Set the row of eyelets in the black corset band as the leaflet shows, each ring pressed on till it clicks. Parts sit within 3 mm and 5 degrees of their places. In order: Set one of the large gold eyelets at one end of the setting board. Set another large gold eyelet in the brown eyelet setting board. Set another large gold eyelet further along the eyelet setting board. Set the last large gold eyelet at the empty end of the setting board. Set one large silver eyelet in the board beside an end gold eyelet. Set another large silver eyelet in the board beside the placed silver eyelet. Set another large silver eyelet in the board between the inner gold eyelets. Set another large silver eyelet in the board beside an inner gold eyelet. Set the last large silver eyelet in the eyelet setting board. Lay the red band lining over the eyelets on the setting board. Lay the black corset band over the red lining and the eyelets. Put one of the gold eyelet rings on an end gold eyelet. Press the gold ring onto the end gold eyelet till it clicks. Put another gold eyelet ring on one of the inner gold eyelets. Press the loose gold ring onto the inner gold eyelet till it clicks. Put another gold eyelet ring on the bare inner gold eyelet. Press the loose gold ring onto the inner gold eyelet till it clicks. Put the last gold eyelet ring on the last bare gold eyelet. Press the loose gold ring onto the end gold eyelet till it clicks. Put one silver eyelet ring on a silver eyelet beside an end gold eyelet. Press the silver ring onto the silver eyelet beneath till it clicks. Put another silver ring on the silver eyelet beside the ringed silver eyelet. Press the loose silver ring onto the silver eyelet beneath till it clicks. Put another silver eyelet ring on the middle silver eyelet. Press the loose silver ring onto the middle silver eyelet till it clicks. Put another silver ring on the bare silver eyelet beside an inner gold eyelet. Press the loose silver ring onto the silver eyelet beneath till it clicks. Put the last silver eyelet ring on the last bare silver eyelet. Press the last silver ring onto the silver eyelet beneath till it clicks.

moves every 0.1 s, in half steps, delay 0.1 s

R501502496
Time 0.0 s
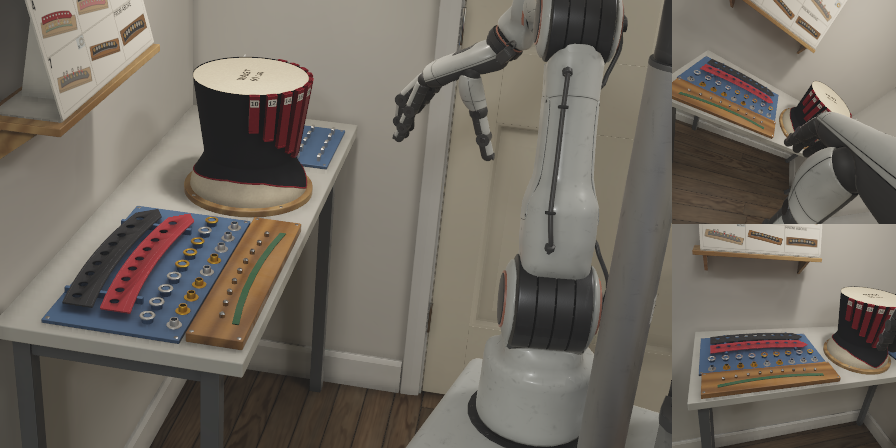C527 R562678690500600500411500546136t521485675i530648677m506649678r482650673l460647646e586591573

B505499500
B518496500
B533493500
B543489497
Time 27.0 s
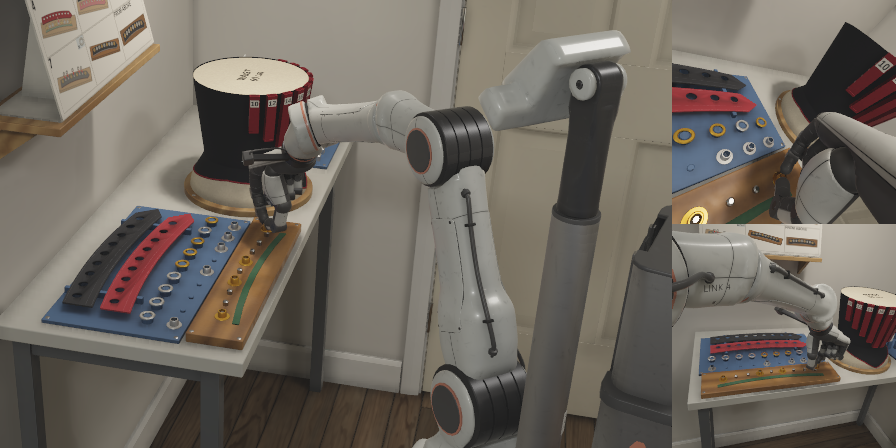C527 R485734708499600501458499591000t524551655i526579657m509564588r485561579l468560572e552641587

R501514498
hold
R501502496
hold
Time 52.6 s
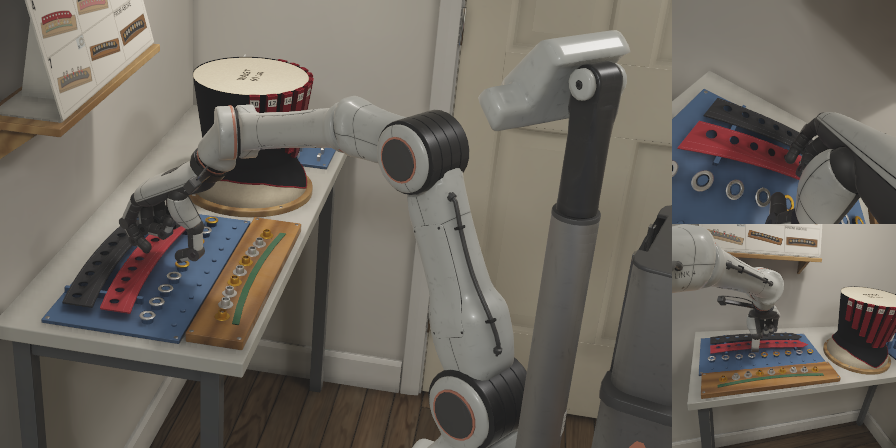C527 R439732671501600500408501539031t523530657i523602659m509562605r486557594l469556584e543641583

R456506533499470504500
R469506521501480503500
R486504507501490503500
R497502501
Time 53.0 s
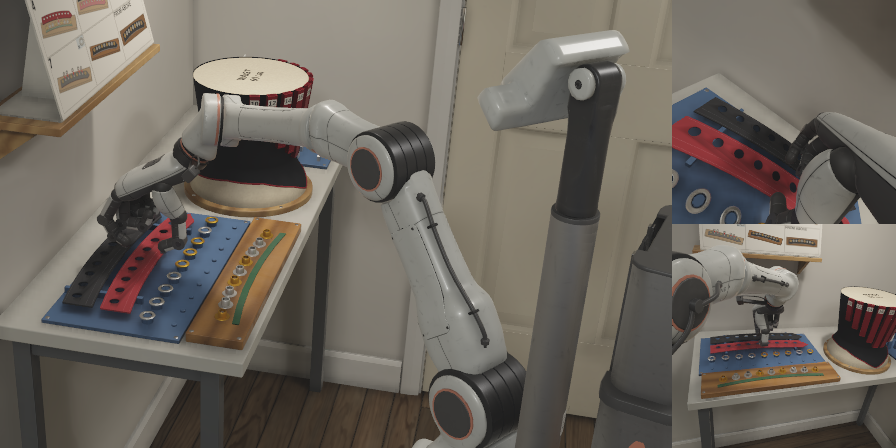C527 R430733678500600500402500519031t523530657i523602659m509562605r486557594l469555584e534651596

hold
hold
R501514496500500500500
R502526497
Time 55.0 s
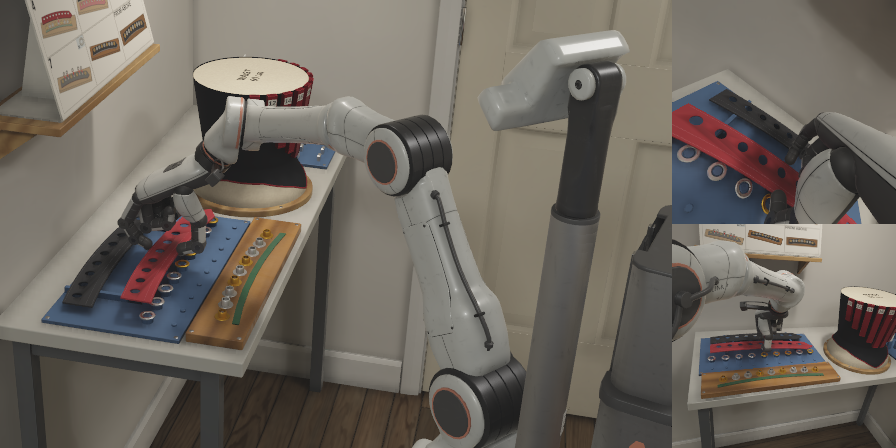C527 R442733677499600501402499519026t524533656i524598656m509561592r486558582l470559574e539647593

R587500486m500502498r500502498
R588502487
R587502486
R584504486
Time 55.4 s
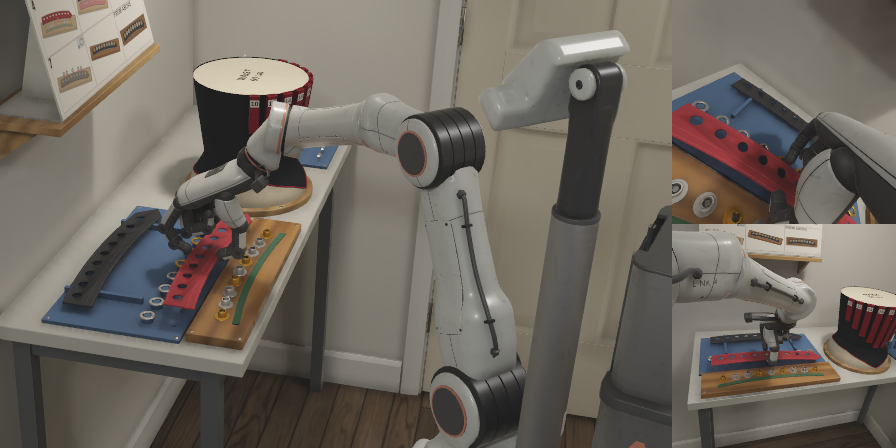C527 R460734674498600501402498519027t524533656i524598656m509564590r486560580l469559573e549641586

R577504486
R559506491
R538504494
R518504495499496497500
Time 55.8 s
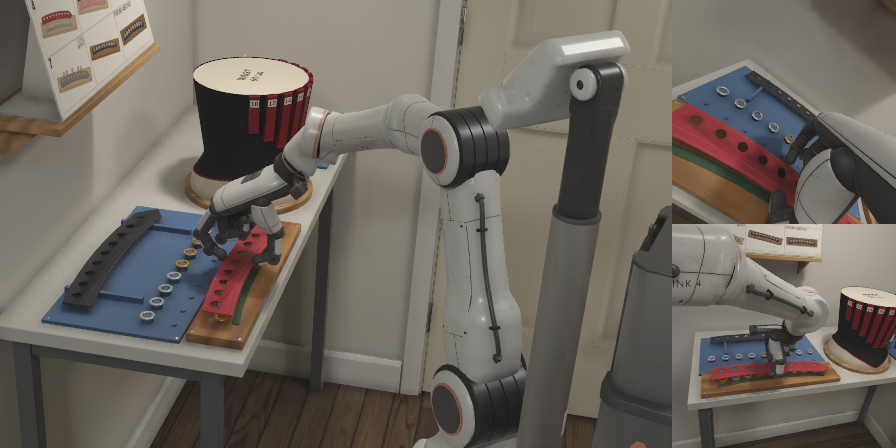C527 R475735672498600501402498519027t524533656i524598656m509564590r486560580l469559573e557637580

R505504496499494497500
hold
hold
hold
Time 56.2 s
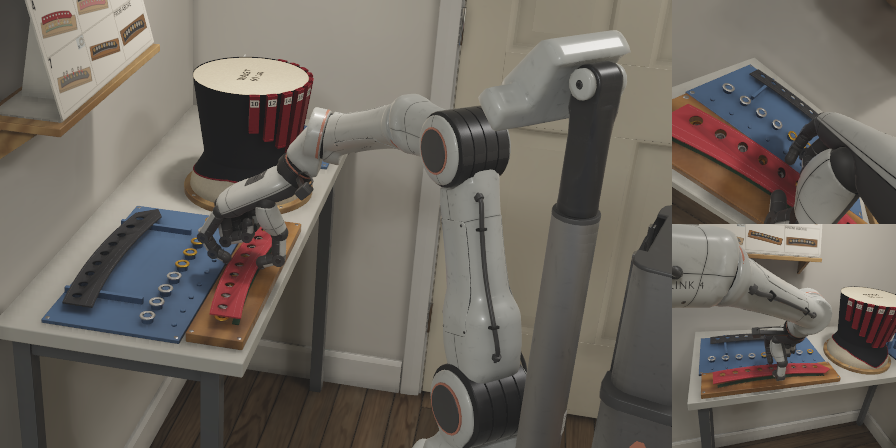C527 R476735672499600500401499517027t524533656i524598656m509564590r486560580l469559573e557637580

R502500497
hold
R503500499
R503502499500502500500
R503508499
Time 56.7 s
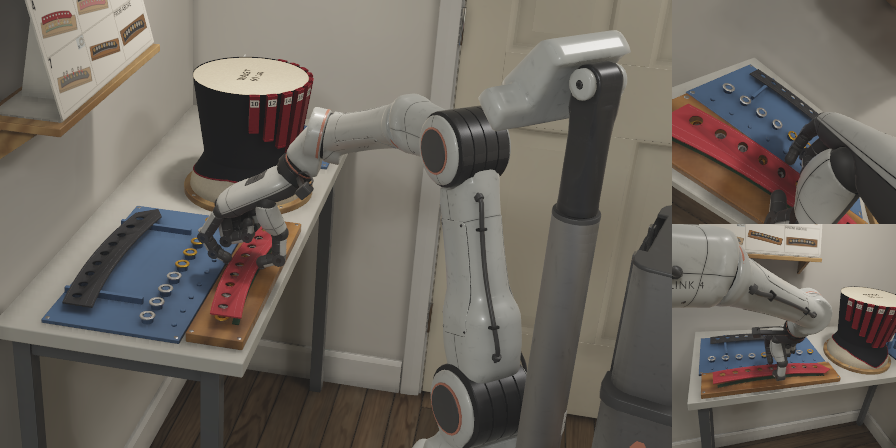C527 R476735672500600500401500517027t524533656i524598656m509564590r486560580l469559573e557637580

R501512498
R501512498
R502510497
R502512497
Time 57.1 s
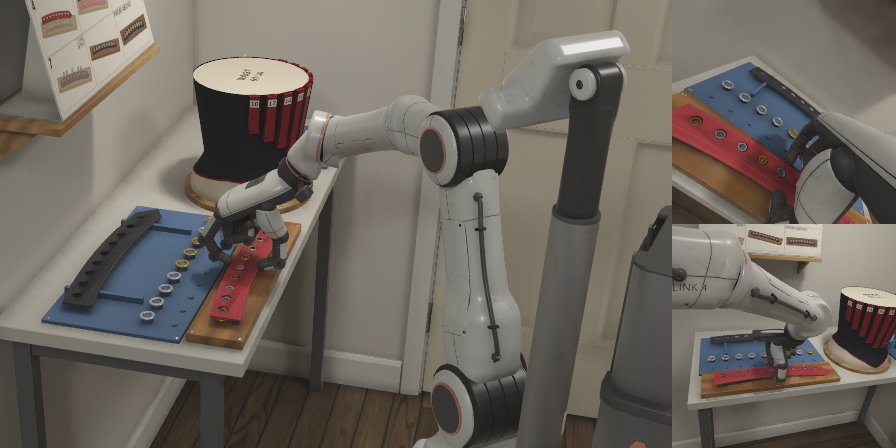C527 R476737672500600500402500517027t524533656i524598656m509564590r486560580l469559573e556638581

R501510496
Rt499509497i501491497r500501500
Rt499505498i501494498m500500501r500501501l500499501
Rt499503499i500496499m500499504r500500503l501499503
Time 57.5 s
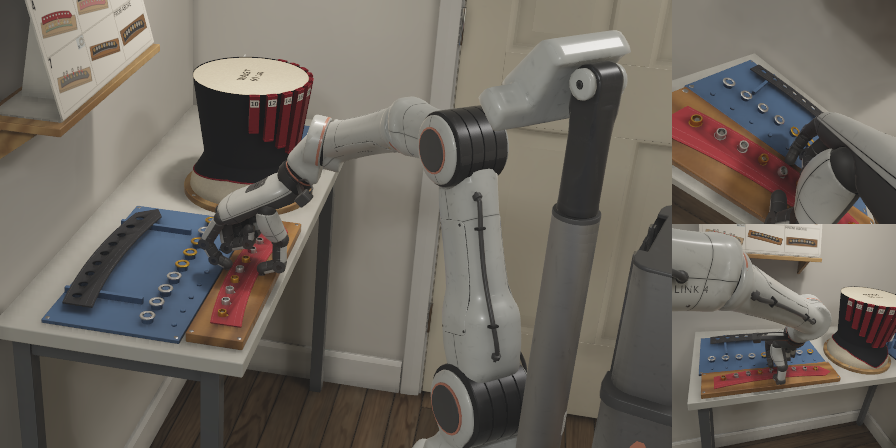C527 R476739672500600500402500517027t523533656i524598656m509564590r486560580l469559573e556638581

Rm500499506r500499504l501498504
Rm500499505r500498504l501499504
Rm500500504r500499503
Rl500500502
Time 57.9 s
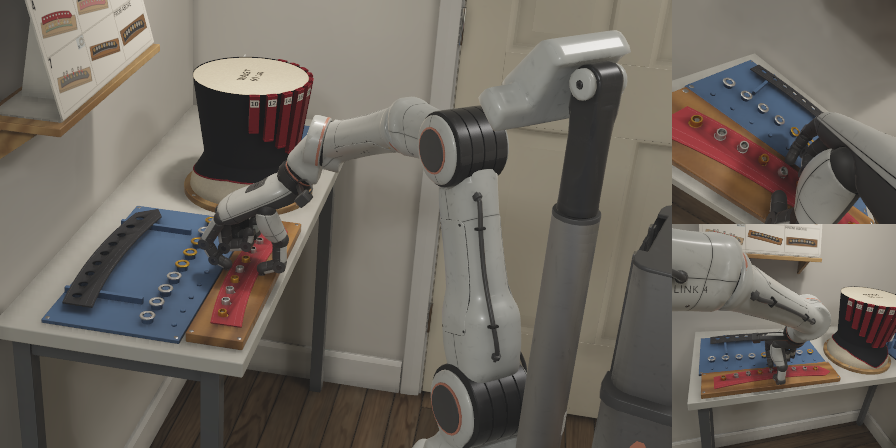C527 R476739672500600500402500518027t523532656i524598656m509562596r486559585l470557577e556638581

Rr500500501
hold
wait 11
R502500497t500502499i501497499r500500501
R502498497t500501500i500499500r500500501
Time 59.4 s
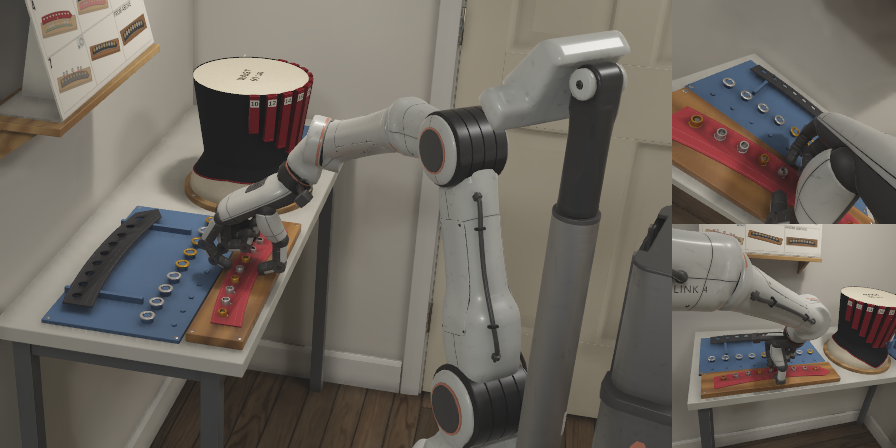C527 R476739672500600500402500518027t523532656i524598656m509563598r486559587l469557579e556638581

Rt500499500i500501500r500500499
R499494497t500498500i500502500r500500499
R499484497t500497500i500503500
R497472498t500499500i500499500
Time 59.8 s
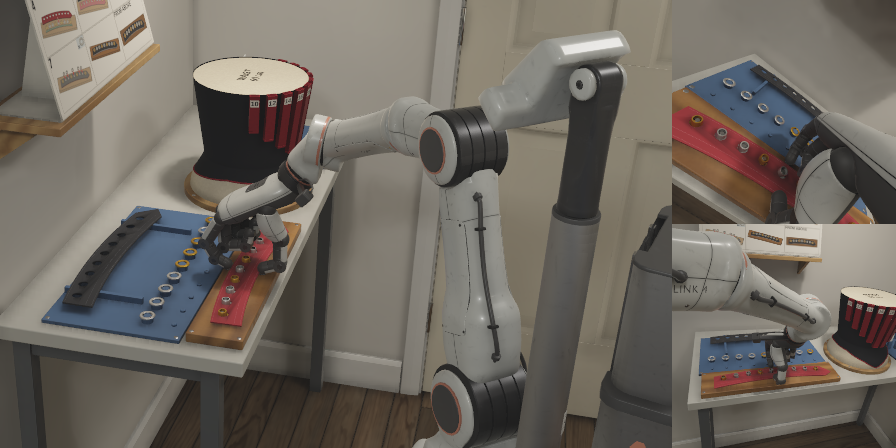C527 R476738672500600500402500517028t523532655i524599656m509563598r486559587l469557579e556638581

R479470498t499498502i499502502
R456476502m500499504r500500503l500500502
R431488507500502500500t500500502i499503502m500499506
R412494509m500500505l500500502
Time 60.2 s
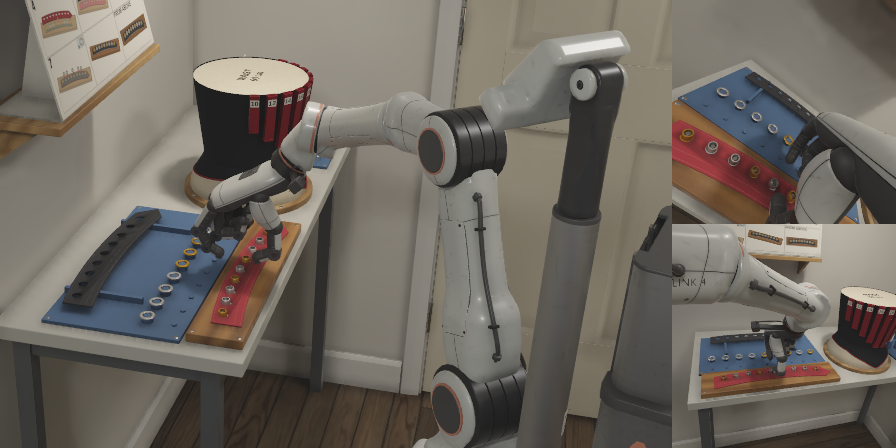C527 R472733673500600500402500517032t522529657i523601658m509562599r486559587l469557579e555638581

R408500508t500501500m500500503r499500503l500500502
R405500509m500500502
R404500511r500499502l501500502
R407500510r500499502l501499501
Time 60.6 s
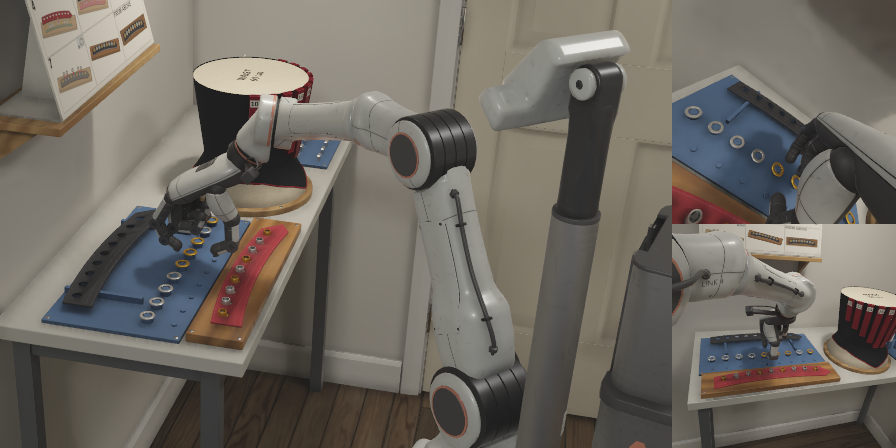C527 R452732676500600499402500518031t522530658i523603659m509562605r486559591l469557582e545643589

R407502510l501499501
R402504509l501499501
R405506509502502504500
R410508509
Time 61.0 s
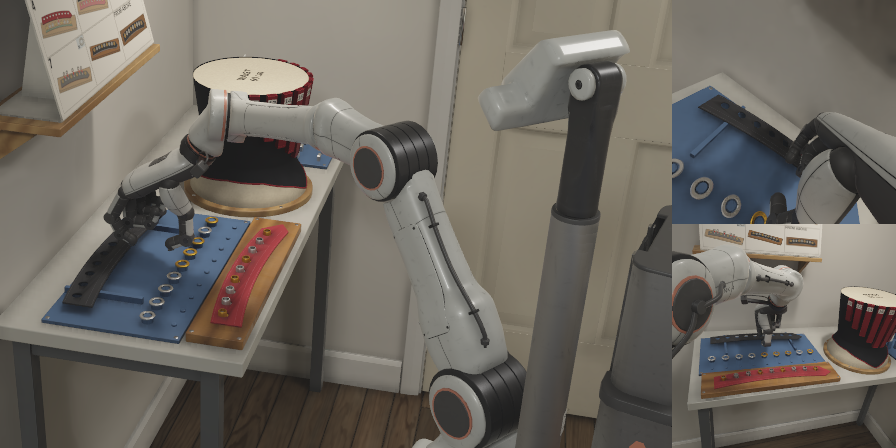C527 R431732679501600499402501518031t522530658i523603659m509562605r486557593l470556584e533652597

R431508507
R455506503
R479502498
hold
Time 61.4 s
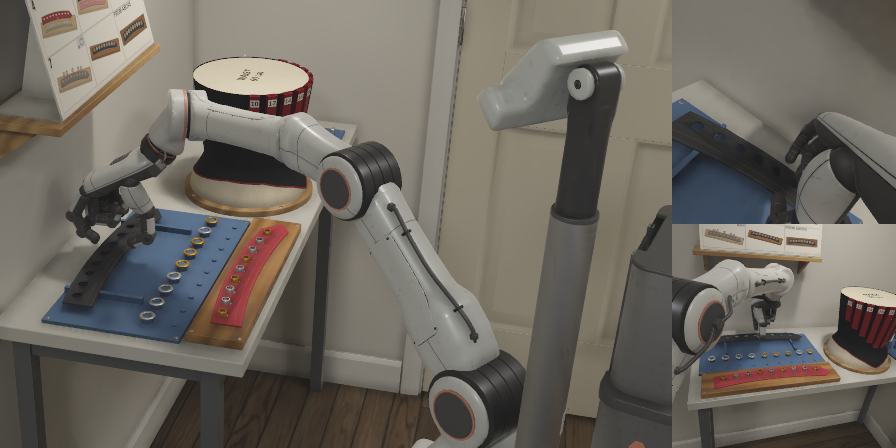C527 R415734682500600499402500519031t522530658i523603659m509562605r486557593l470556584e523662603

hold
hold
hold
R502500497
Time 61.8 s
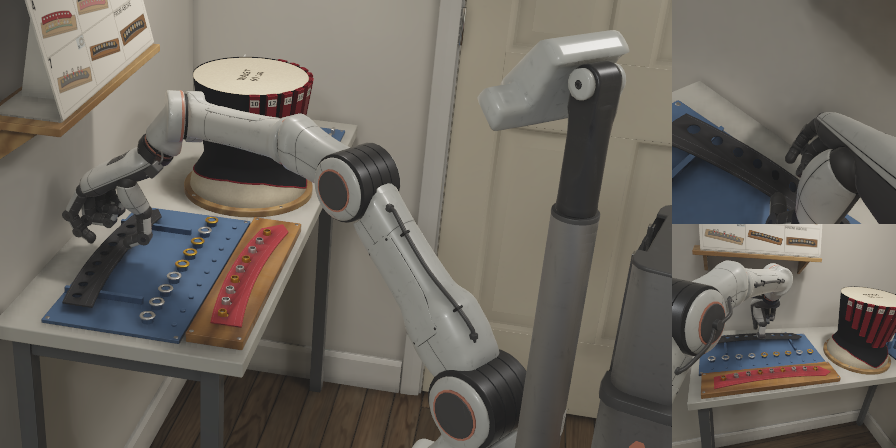C527 R414734682499600500402499519031t522530658i523603659m509562605r486557593l470556584e523662603

R501500498
hold
R502500497
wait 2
R503514495
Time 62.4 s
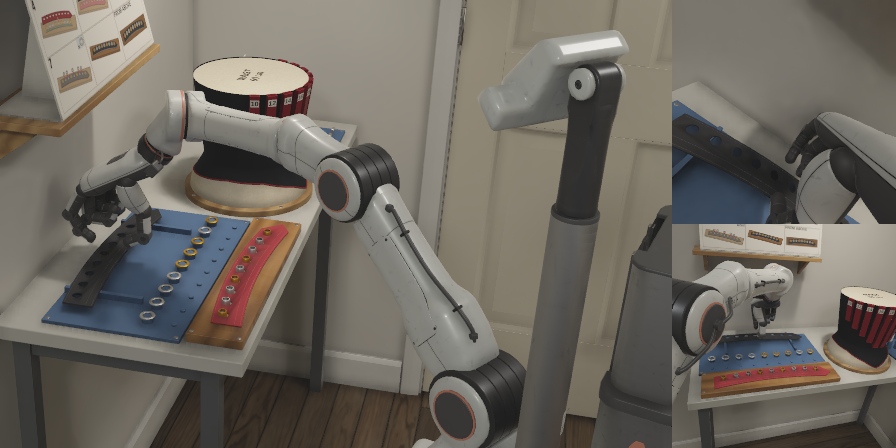C527 R414734682499600500402499519031t522530658i523603659m509562605r486557593l470556584e523663603

R503526492
R503528492
R502518494t501503497i501497497
R503508495t501505497i501495497
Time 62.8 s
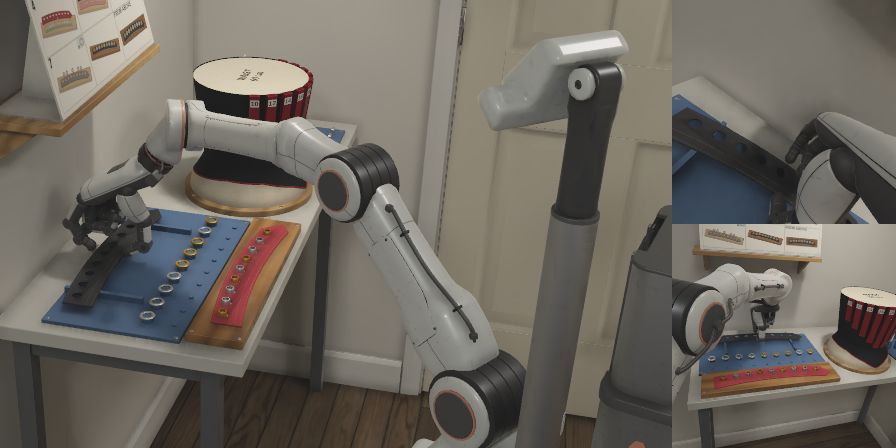C527 R414738682499600500402499519031t522530657i523603659m509562605r486557593l470556584e523663603

R505504496t501505498
Ri501495500
Rt500502501i501496499m500500499r500500499
Rt500507499i501492497m500500496r500500496l500500497
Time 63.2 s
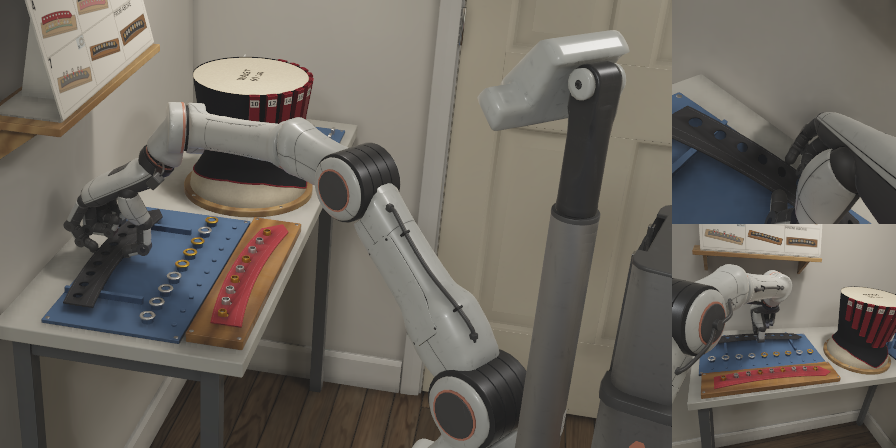C527 R415739682499600500402499519027t523533656i524599657m509562605r486557593l470556584e523662603

Rt500511498i501489496m500500495l501500496
R503498495m500500495r500500496l501501496
R503488495t501511496i502488496m500500496r500500496l501501496
R508474496m500500496r500501496
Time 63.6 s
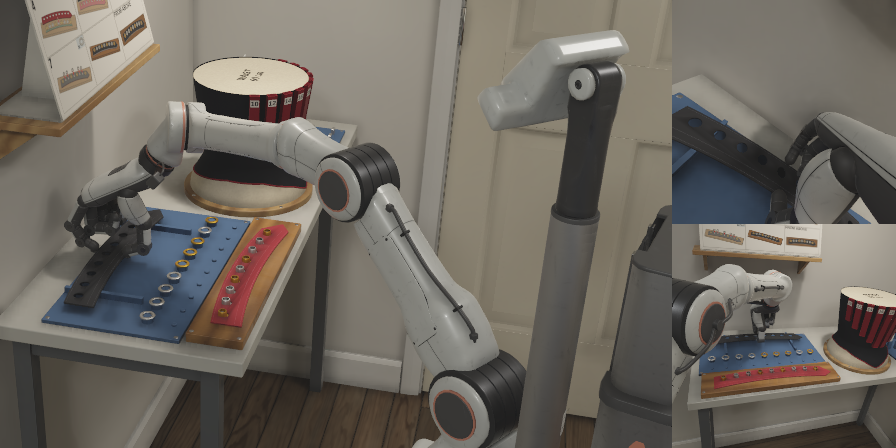C527 R415738682499600500402499519026t523533656i523599657m509562599r486557588l470557579e523662603

R526468493m500500496r500501496l500501497
R547472491m500500496r500501496l500501497
R571486487m500500496r500501496l500501497
R589494485m500500496r500501496l500501497
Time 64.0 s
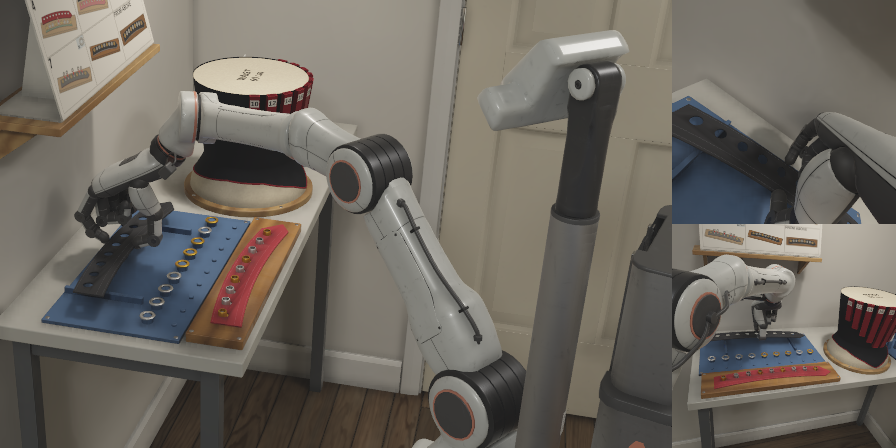C527 R422733681499600500402498519026t524533656i523599657m509562594r486558583l470558575e527658601

R598500483
R601500486m500501497r499502498l500501498
R599502484
R598502483
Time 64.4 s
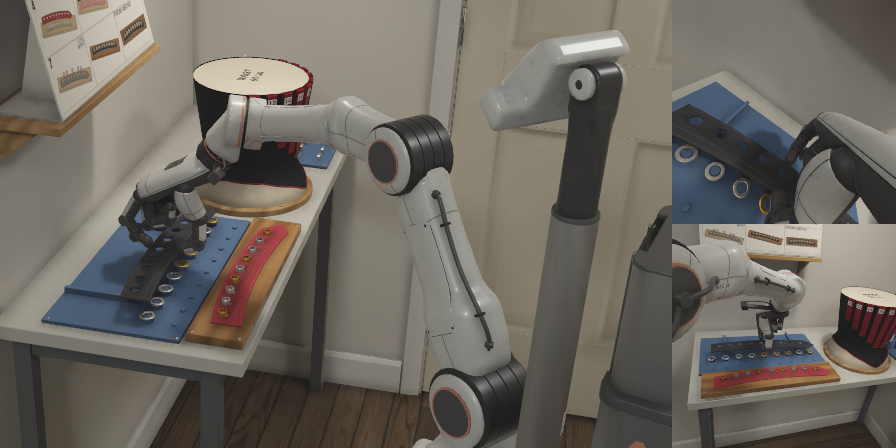C527 R443733678498600501402498519026t524533656i523599657m509563590r486560580l469559572e540647593

R598502483
R599502484
R597504485
R589506485
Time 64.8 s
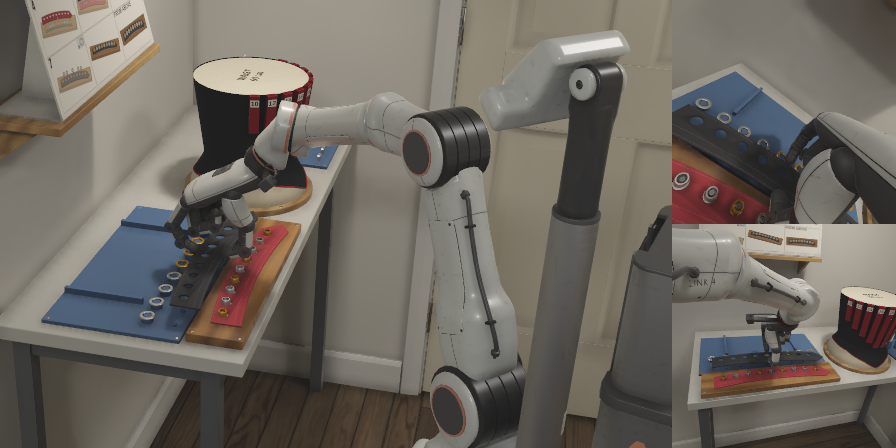C527 R463733674498600501402498519027t524533656i523599657m509563589r486560580l469559572e551640585

R567504489
R542502492
R519504496499496497500
R507504497499494497500
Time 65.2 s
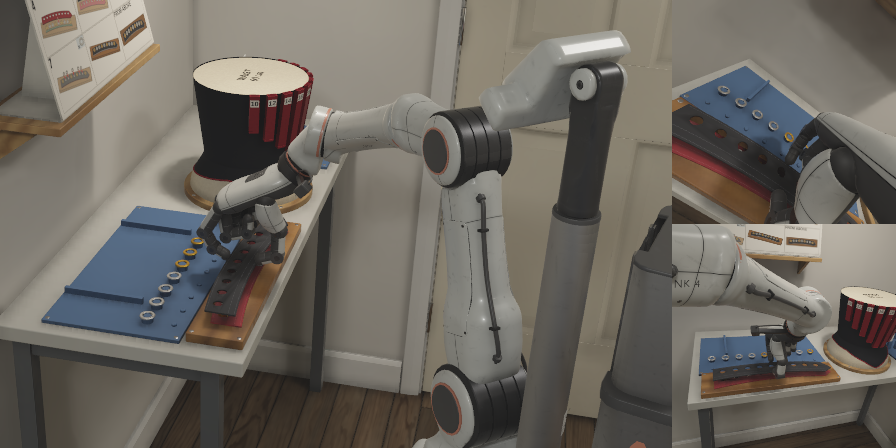C527 R476734672498600501402498519027t524533656i523599657m509563589r486560580l469559572e557637579

hold
hold
hold
hold
hold
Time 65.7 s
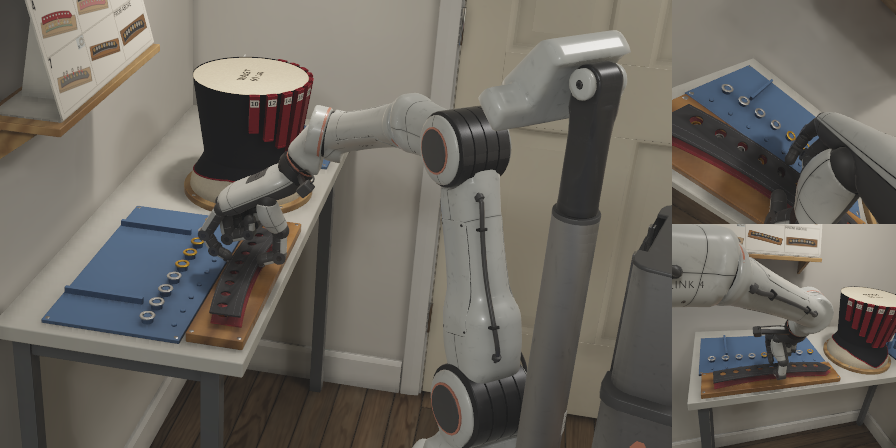C527 R476734672499600500401499517027t524533656i523599657m509563589r486560580l469559572e557637580

R501500498500498500500
hold
R502502497500500500500
R502504497500502500500
R501508498
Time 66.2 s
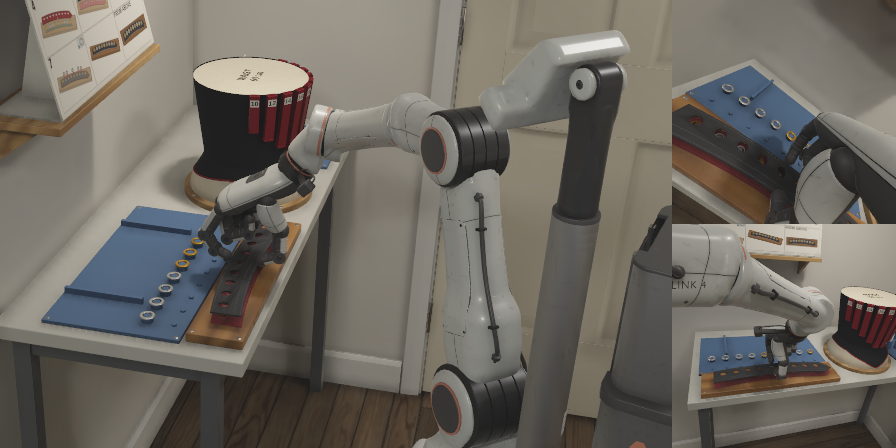C527 R476734672499600500401499516027t524533656i523599657m509563589r486560580l469559572e557638580

R501510498
R501512496
R501510496502502501500
R501512496
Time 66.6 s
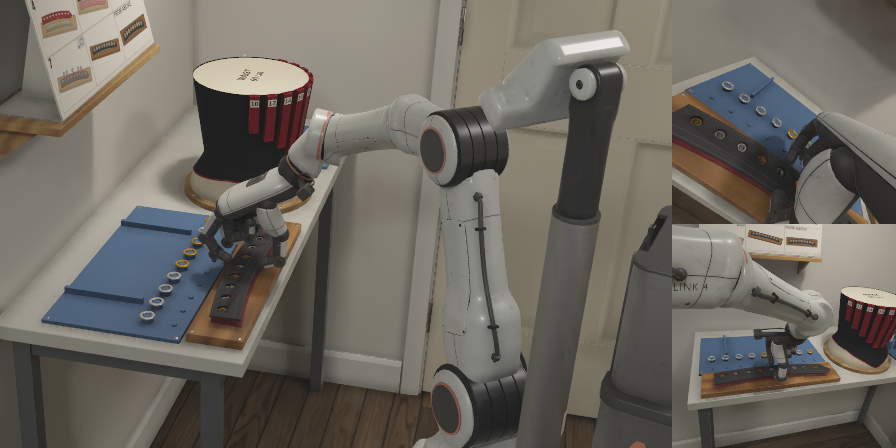C527 R476736673499600500401499517027t524533656i523599657m509563589r486560580l469559572e556638581

R502508497
hold
Rt499509497i502490496m500501500r500501500
Rt498506498i501493497m500501502r500500501l501500501
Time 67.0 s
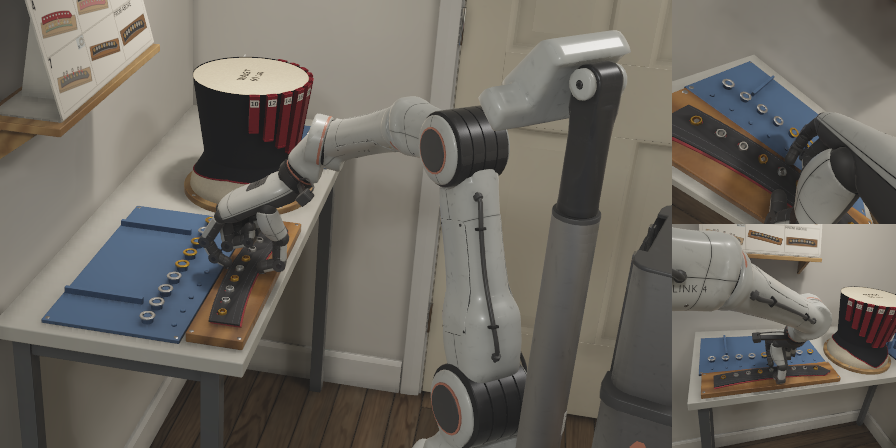C527 R476738672499600501402499517027t524533655i523599657m509563589r486560580l469559572e557638581

Rt498503498i501496498m500500504r500499503l501499503
Rt499503499m500499506r500499504l501498504
Rm500499505r500499504l501498504
Rm500499504r500499504l501499503
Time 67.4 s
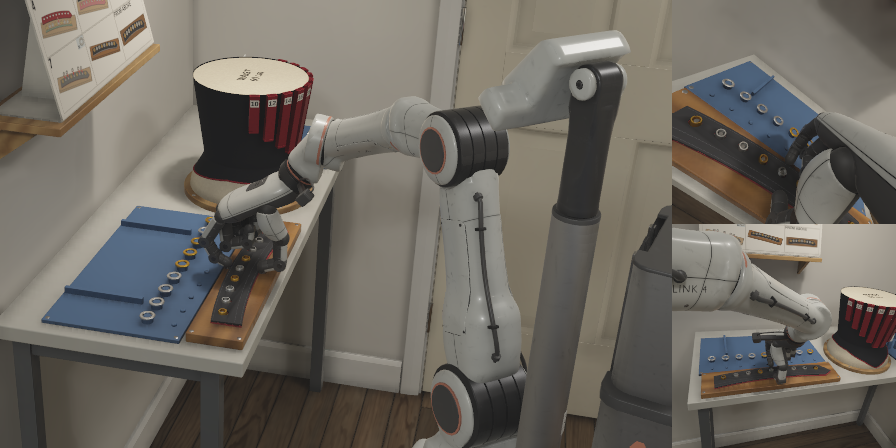C527 R476738672499600501402499517027t522532655i524599656m509563593r486560583l469558575e557638581

Rl501499502
Rm500500502l501500502
Rt500502499i500498499m500500501l500500501
Rt500501500i500499500m500500499r500500499l500500499
R499498497t500499500i500501500
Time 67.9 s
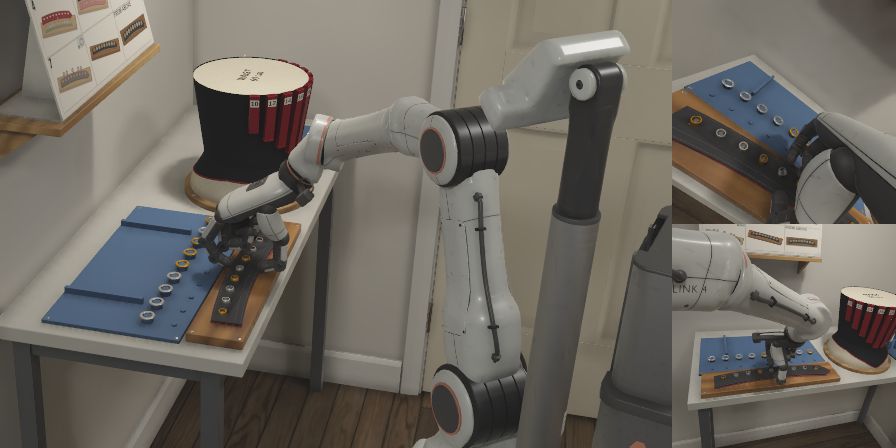C527 R476738673499600501402499517027t522532655i524599656m509562598r486559587l469557579e557638581

R499496497t500498500i500502500
R502490497t500497500i500503500
R502480497t499496503i499503503
R495476504500504500500t502509500i500494500m500500509r500499508l501499507
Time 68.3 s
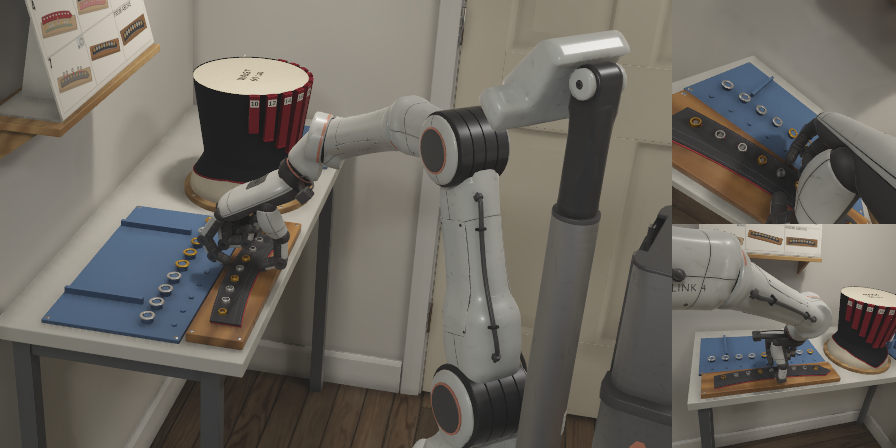C527 R476736673499600501402499517030t522530655i524601657m509562596r486558586l469556578e557638580

R484480516500512500500
R469488532500522500500t500504498i500498498m500500506r500499505l501500504
R455496547500532500500t499496499i500498500m500500502r500500502l500500501
R445500557501536498500t500501499i501495500
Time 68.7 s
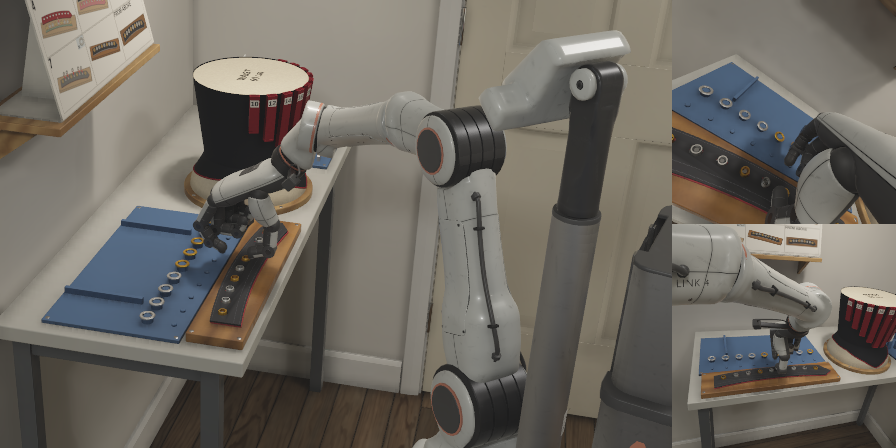C527 R471733678499600500404499529021t523537655i524597656m509562605r486557593l470556584e555638581

R444500559503538499500t501505500
R444502559503538499500t501506500
R447506558504538501500t501504500i500498500
R450510553503534502500
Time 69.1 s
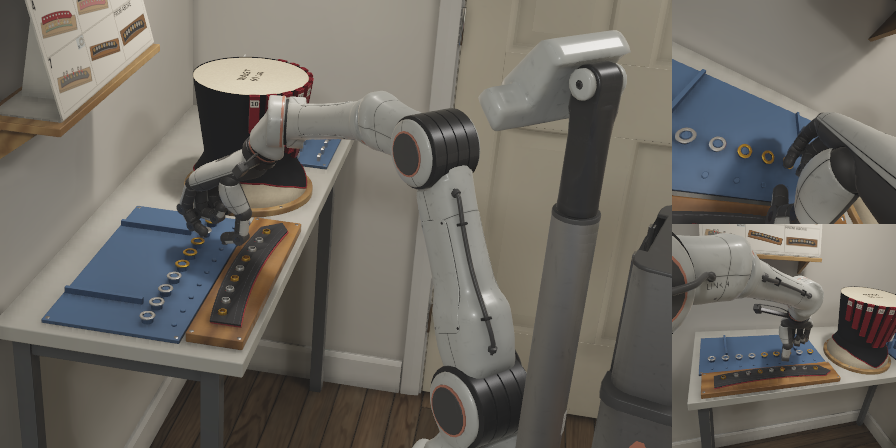C527 R460733692500600499416501554015t524540655i525592657m509562605r486557594l470555584e548642589

R463510538503526502500t500499500
R478508522504518501500t500502499i501495498m500500498r500500498l501500499
R493504507t500499500i500499500m500501500r499500500l501500500
Rt500501500m500500501
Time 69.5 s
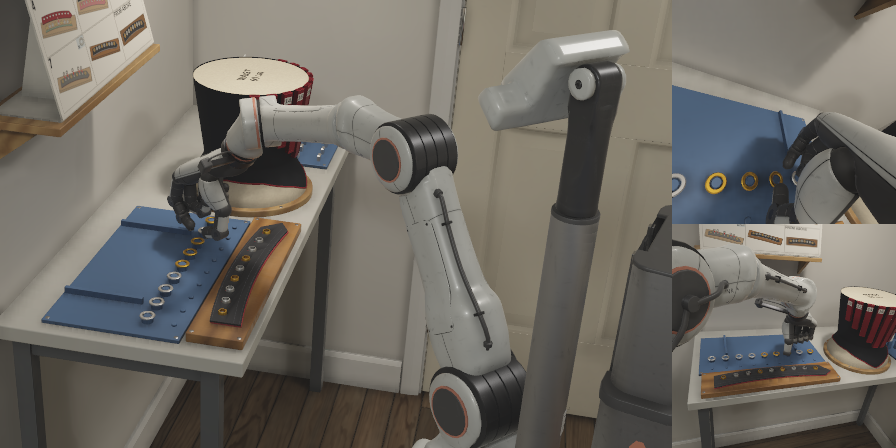C527 R453735700500600499427500568012t524542654i525588656m509562604r486557593l470555584e542647595

Ri499502501m500500501r500500501l500500501
hold
R501506496t500501500
R499516494
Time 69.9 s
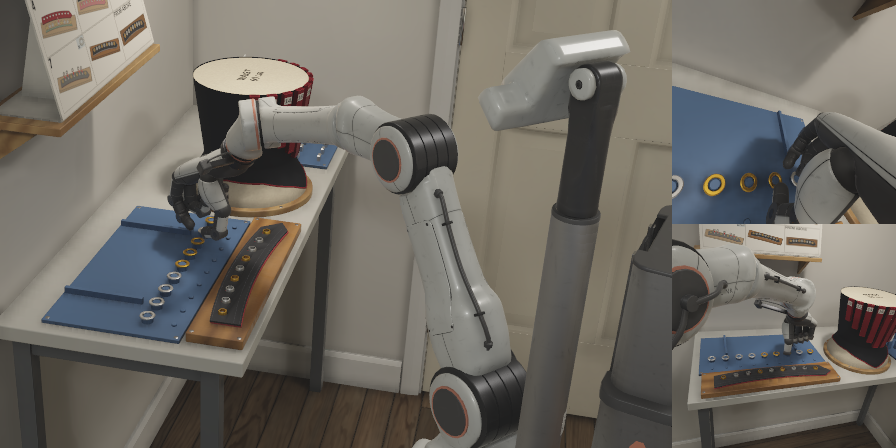C527 R453735700500600501427499568012t524542654i525590657m509562605r486557594l470555585e542647594

R500524493
R501520496
R502514497t500505500i501495500
hold
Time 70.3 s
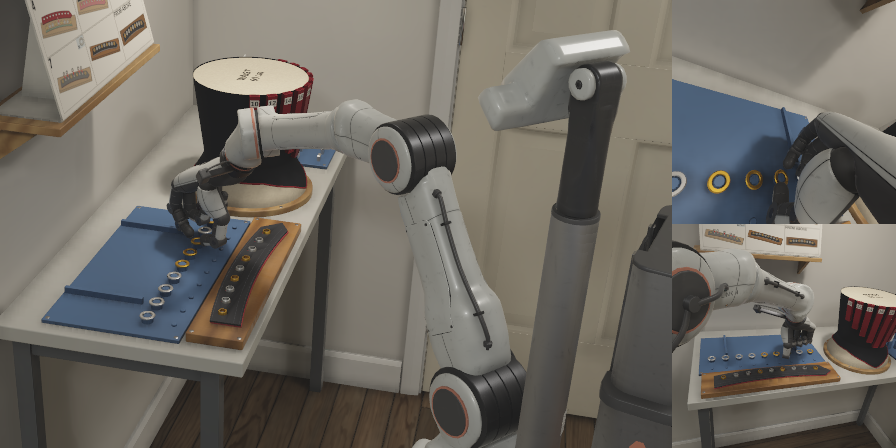C527 R452739699500600501427499568012t524543654i525590657m509562605r486557594l470555585e541647595

R502504497i501494499
Rt500498500i500498499
Rt500499499i500498498m500500499r500500499l500500499
Rt500502499i500496498m500500496r500500496l500501497
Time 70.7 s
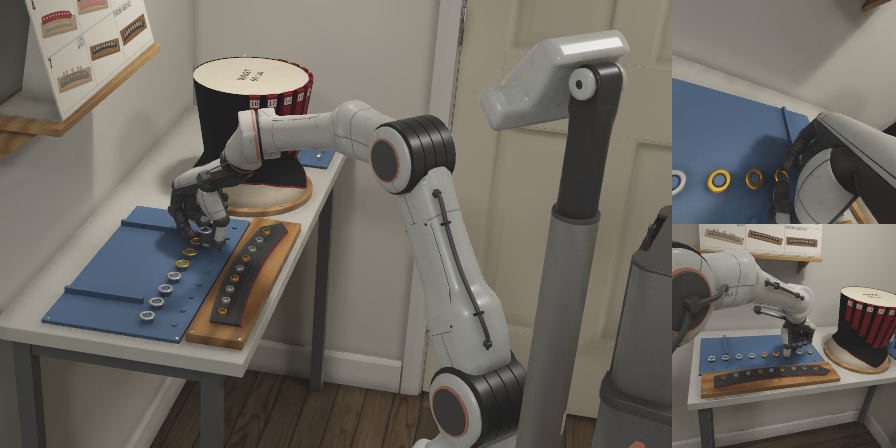C527 R453740699500600501427499568006t524546654i525586657m509562605r486557594l470555585e541647595

Rm500500495l501501496
R502494497m500500495r500500496l501501496
R504482498t500503499m500500496r500500496l501501497
R516474501t501504499i501496499m500500496r500501496l500501497
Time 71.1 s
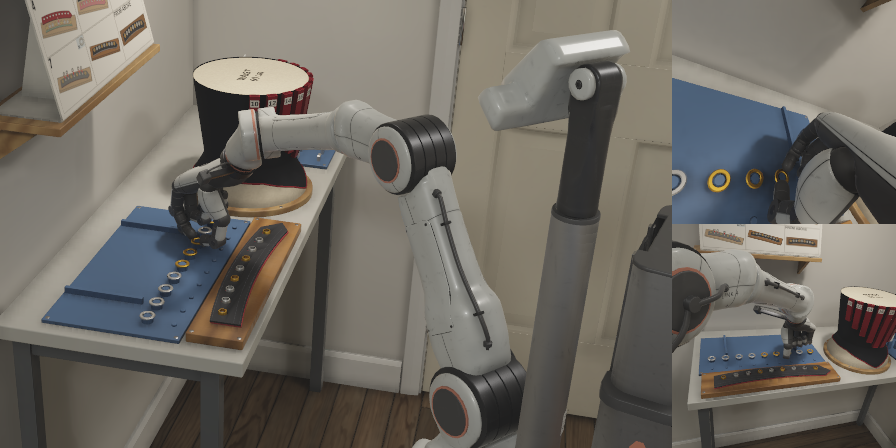C527 R453739699500600501427499568005t524546654i525584656m509562599r486557589l470557580e541647595

R539476509m500500496r500501496l500501497
R565486517t501505498i501495498m500500496r500501496l500501497
R584494525t500506498i500494498m500501496r500501496l500501497
R592500525
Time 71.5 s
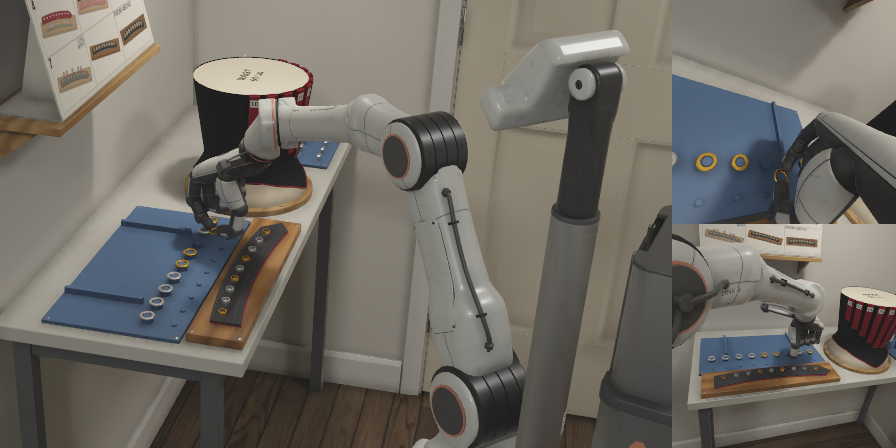C527 R463735702499600501427499568005t525546654i526584656m509562594r486558584l469558576e545645594

R593500526t500507498i501494498m500501497r499501497l500501497
R584500522
R563500518i501494497m500501498r499502498
R535500509
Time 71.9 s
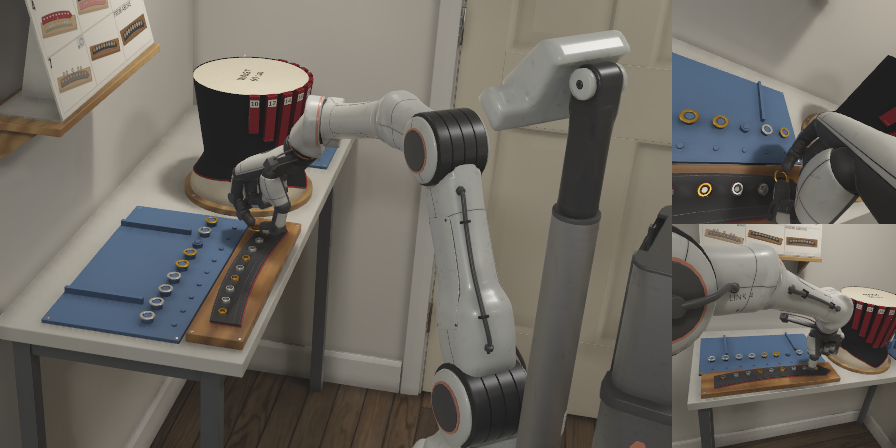C527 R482735708499600501427499568006t524547655i525584657m509563590r486559581l469559573e552643593

R516502501
hold
hold
hold
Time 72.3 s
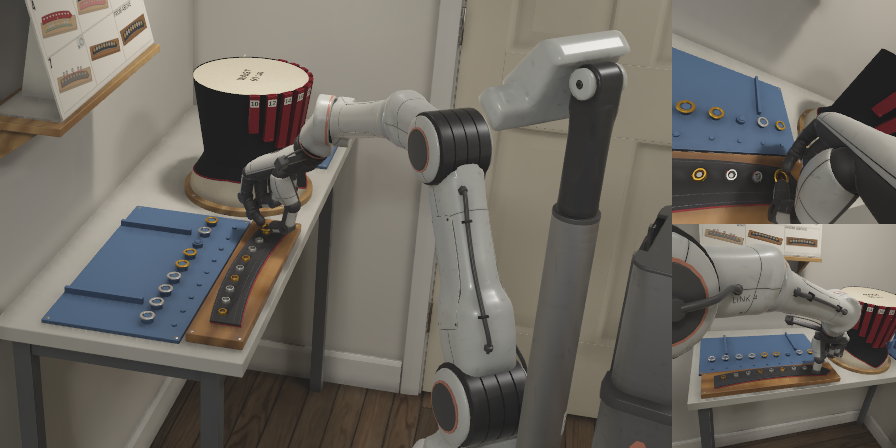C527 R485735709500600501427499568006t524547655i525584657m509564590r485560580l469559573e553643593

R501506498
R502510501
R503510499
R502506497
